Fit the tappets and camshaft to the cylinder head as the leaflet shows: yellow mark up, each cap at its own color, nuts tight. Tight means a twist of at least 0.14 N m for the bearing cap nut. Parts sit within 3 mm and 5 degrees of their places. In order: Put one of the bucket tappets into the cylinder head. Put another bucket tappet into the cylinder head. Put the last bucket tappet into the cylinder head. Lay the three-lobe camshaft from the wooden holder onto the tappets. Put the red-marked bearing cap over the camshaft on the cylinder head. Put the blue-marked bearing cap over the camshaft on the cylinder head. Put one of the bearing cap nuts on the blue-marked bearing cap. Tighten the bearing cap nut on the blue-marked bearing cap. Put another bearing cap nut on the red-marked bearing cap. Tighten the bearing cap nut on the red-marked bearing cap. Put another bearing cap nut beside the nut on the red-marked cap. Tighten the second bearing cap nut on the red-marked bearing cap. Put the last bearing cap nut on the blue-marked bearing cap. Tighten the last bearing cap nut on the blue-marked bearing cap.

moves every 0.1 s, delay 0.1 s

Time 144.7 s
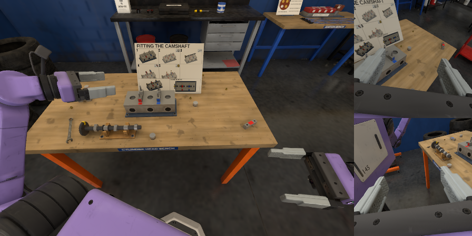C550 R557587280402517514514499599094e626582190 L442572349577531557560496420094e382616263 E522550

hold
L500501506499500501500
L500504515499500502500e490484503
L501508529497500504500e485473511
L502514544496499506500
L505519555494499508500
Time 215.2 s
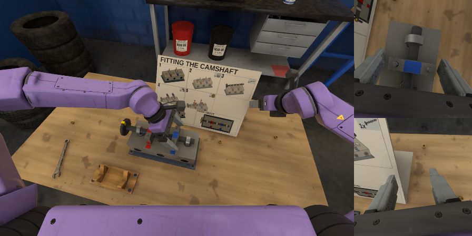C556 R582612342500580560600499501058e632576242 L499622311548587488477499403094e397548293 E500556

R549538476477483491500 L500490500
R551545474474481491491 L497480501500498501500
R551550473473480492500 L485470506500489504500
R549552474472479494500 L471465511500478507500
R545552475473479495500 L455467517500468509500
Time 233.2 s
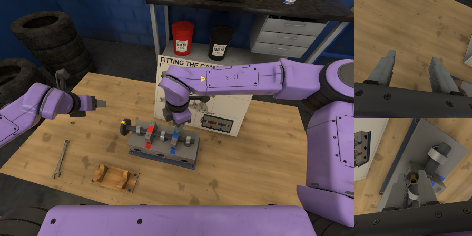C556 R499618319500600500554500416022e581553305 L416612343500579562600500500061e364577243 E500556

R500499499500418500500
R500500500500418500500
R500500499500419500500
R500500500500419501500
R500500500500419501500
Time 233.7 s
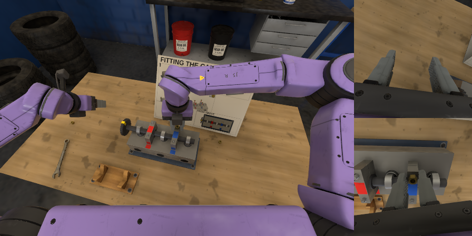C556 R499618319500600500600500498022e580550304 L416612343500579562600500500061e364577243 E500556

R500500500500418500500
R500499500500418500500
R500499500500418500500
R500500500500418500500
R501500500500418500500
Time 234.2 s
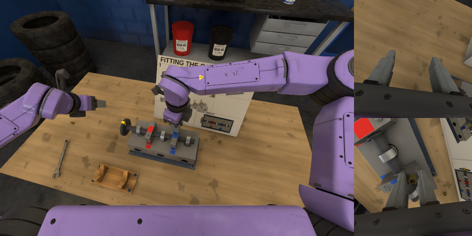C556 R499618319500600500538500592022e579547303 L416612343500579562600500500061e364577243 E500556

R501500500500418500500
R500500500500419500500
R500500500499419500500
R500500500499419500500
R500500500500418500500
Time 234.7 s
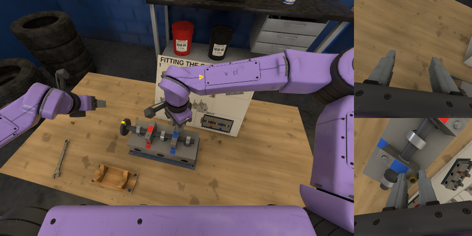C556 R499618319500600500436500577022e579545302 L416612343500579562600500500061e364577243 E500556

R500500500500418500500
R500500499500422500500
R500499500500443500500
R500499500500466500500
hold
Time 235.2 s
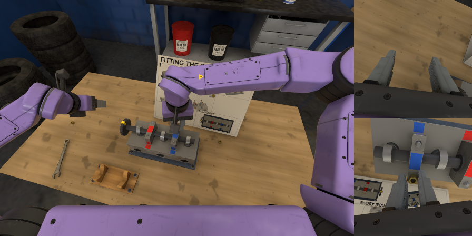C556 R499618319500600500401500484022e579544302 L416612343500579562600500500061e364577243 E500556

hold
hold
hold
R500500500500525500478
R500500500500549500500
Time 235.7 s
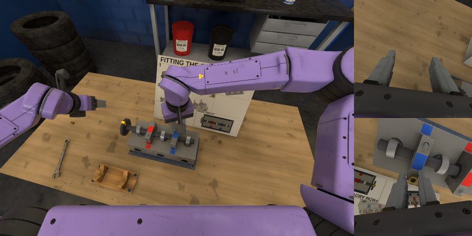C556 R499618319500600500404500471022e579544302 L416612343500579562600500500061e364577243 E500556

R501501500500570500500
R501501500500578500500
R500501500500580500500
R500501500500581500500
R500501500500581500500
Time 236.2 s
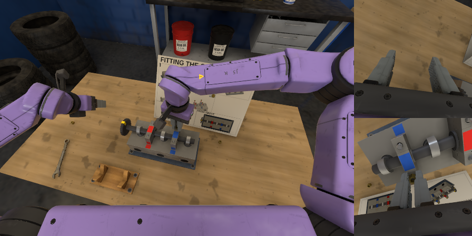C556 R499618319500600500413500549012e579545302 L416612343500579562600500500061e364577243 E500556

R500501500500582500500
R500501500500582500500
R500501500500582500500
R500501500500581500500
R500501500500581500500
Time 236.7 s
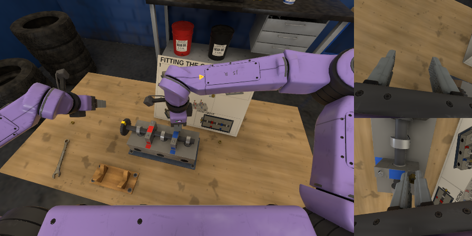C556 R499618319500600500503500600012e579546303 L416612343500579562600500500061e364577243 E500556

R500501501500581500500
R500501501500582500500e503510503
R500501501500582500500
R500501501501582500500
R500501501501582500500
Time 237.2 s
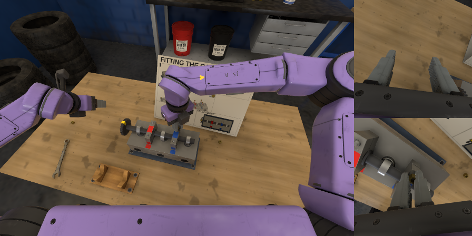C556 R499618319500600500585500553012e580549304 L416612343500579562600500500061e364577243 E500556

R500501501500582500500
R500501501500582500500
R501501501500581500500
R501501501500581500500
R501501501500582500500
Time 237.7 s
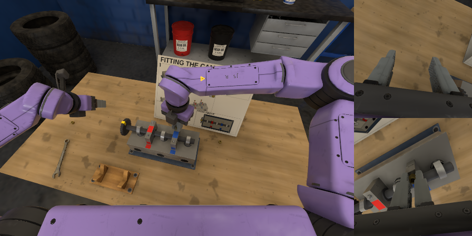C556 R499618319500600500586500449012e581552305 L416612343500579562600500500061e364577243 E500556

R501501501500582500500
R501501501500578500500
R501501501500557500500
R501501501500530500510
R501501500500490500500
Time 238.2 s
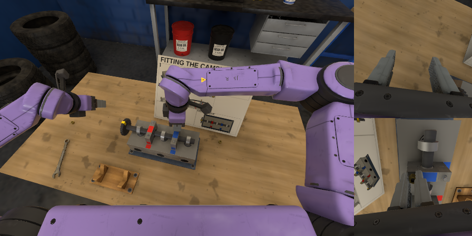C556 R499618319500600500489500401012e581556305 L416612343500579562600500500061e364577243 E500556

R501500500500457500500
R500499499500434500500
R500499499500423499500
R500500500500420500500
R500500500500419500500
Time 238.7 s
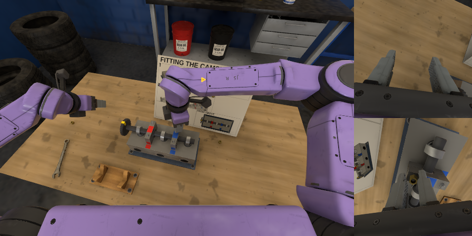C556 R499618319500600500524500403022e581554305 L416612343500579562600500500061e364577243 E500556

R500500501500419500500
R500500500500418500500
R500500500500418500500
R500500499500418500500
R500499500500418500500
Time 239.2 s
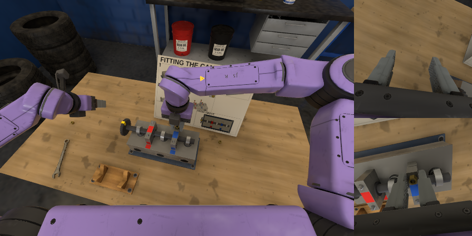C556 R499618319500600500597500476022e580550304 L416612343500579562600500500061e364577243 E500556

R501500500500418500500
R500500500500418500500
R500500500500419500500
R500500500500419500500
R500500500500419500500
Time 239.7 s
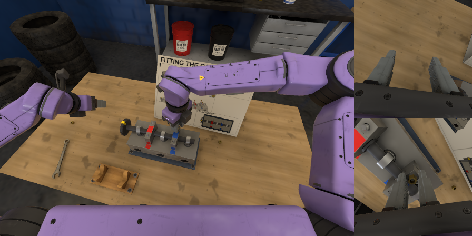C556 R499618319500600500557500582022e579547303 L416612343500579562600500500061e364577243 E500556

R500500500500418500500
R500499500500418500500
R500499500499418500500
R500500500499419500500
R500500500499419500500
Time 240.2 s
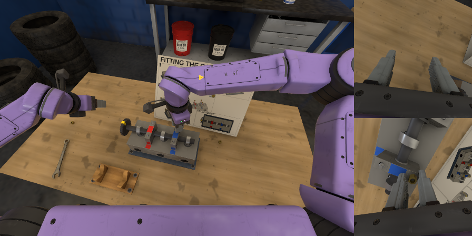C556 R499618319500600501464500593022e579545302 L416612343500579562600500500061e364577243 E500556

R501500500500419500500
R501500500500418500500
R500500500500422500500
R500500500500442500500
R500500500500466500500
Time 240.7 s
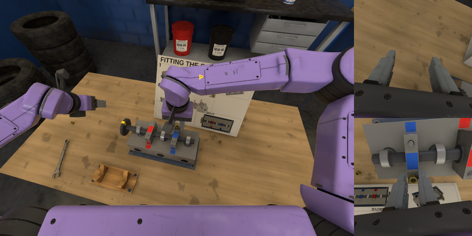C556 R499618319500600500400500501022e579544302 L416612343500579562600500500061e364577243 E500556

hold
hold
hold
hold
R500500500500524500478
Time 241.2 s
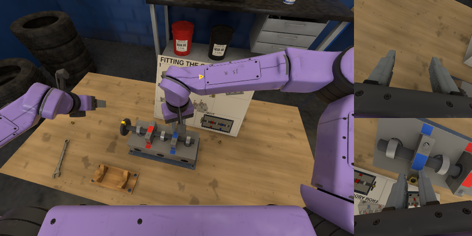C556 R499618319500600500404500471022e579544302 L416612343500579562600500500061e364577243 E500556

R500500500500549500500
R501500500500570500500
R501500500500578500500
R500500500500580500500
R500500500500581500500
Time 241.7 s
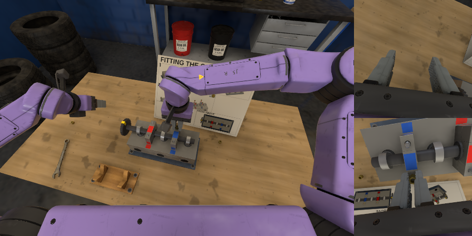C556 R499618319500600500404500529012e579544302 L416612343500579562600500500061e364577243 E500556

R500500500500581500500
R500500500500582500500
R500500500500582500500
R500500500500582500500
R500500500500581500500
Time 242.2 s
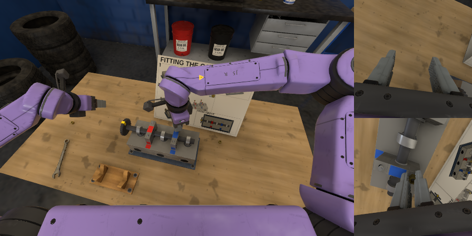C556 R499618319500600500481500598012e579546303 L416612343500579562600500500061e364577243 E500556

R500500500500581500500
R500500501500581500500
R500500501500582500500e502509503
R500500501500582500500
R500500501500582500500
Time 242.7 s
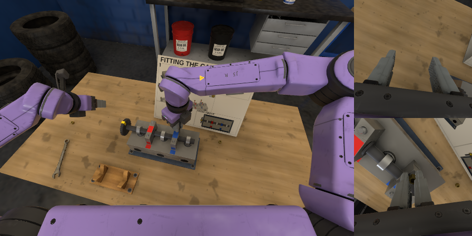C556 R499619319500600500578500562012e580548303 L416612343500579562600500500061e364577243 E500556

R500500501500582500500
R500500501500581500500
R500500501500581500500
R501500501500581500500
R501500501500582500500
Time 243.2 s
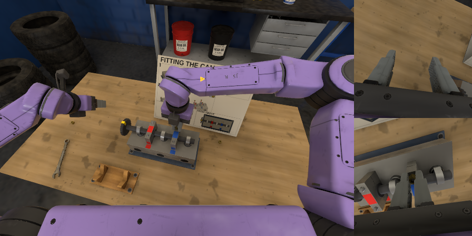C556 R499619319500600500591500459012e581551304 L416612343500579562600500500061e364577243 E500556

R501500501500582500500
R501500501500582500500
R501500501500578500500
R501500501500558500500
R501500500500530500510
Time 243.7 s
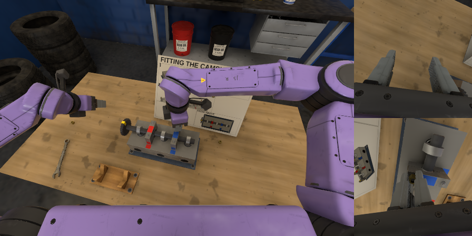C556 R499619319500600500507500400012e581555305 L416612343500579562600500500061e364577243 E500556

R501500500500490500500
R501500500500457499500
R500500500500434499500
R499499500500423500500
R499500500500420500500
